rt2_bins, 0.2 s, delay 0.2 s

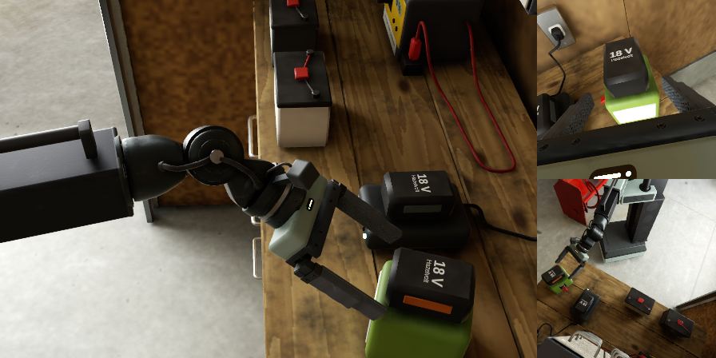R 602 680 137, 75 37 -54, 44 -90 0, 110. Camera 819 244 784, -48 51 -72, 73 68 0

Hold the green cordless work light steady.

0 145 135 126 126 130 128 79
